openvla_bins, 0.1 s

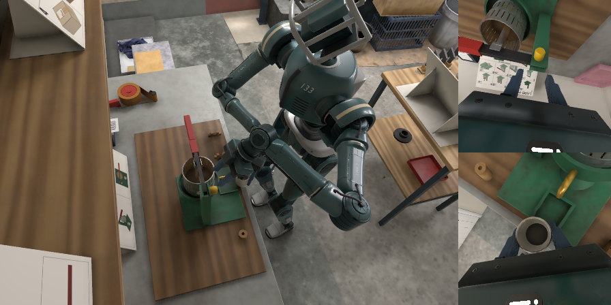R 54 107 1293, -31 85 43, -86 -44 24, 55. L -31 72 998, -60 56 58, 25 81 -53, 45. Base. Camera 2050, 5 -55 -83

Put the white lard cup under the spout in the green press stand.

126 129 128 128 128 128 104 128 128 128 128 128 128 105 128 128 128
